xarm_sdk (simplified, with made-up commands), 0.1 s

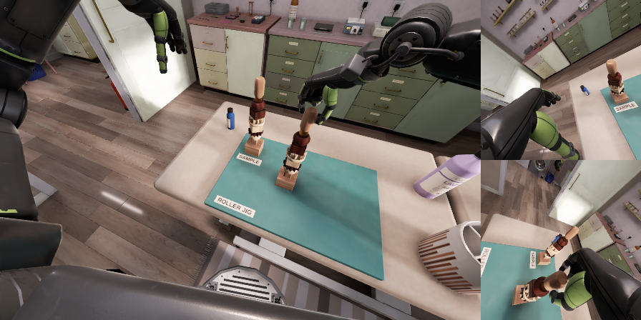R 507 -111 350, 1 0 -100, 73 69 1, 25, tips 15 19 124, 15 75 125, 7 43 74, -10 40 66, -21 40 59. L 533 247 457, 0 0 -100, -100 0 0, 96, tips 15 12 123, 21 -106 124, 4 -106 125, -13 -107 122, -28 -104 102. Camera 99 12 630, 62 10 -77, 16 -99 0
right.set_servo_cartesian([506.8, -111.0, 349.7, 179.7, 0.2, 133.3])
right.set_gripper_position(223)
right.move_thumb(15.2, 18.9, 124.2)
right.move_index(14.9, 74.9, 125.2)
right.move_middle(6.5, 43.3, 74.2)
right.move_ring(-9.6, 40.2, 65.8)
right.move_little(-21.1, 39.6, 59.4)
left.set_servo_cartesian([532.6, 247.3, 457.0, 179.9, -0.1, -90.0])
left.set_gripper_position(850)
left.move_thumb(15.1, 12.0, 123.1)
left.move_index(21.1, -105.6, 124.2)
left.move_middle(4.0, -106.2, 125.3)
left.move_ring(-12.5, -106.9, 121.5)
left.move_little(-28.1, -104.4, 102.2)

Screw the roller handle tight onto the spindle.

right.set_servo_cartesian([507.6, -110.9, 350.4, 180.0, 0.1, 133.5])
right.set_gripper_position(166)
right.move_thumb(15.2, 23.9, 124.2)
right.move_index(14.9, 70.9, 125.2)
right.move_middle(6.5, 43.3, 74.3)
right.move_ring(-9.7, 40.4, 65.9)
right.move_little(-20.9, 39.6, 59.4)
left.set_servo_cartesian([532.9, 247.3, 456.8, 179.9, -0.1, -90.0])
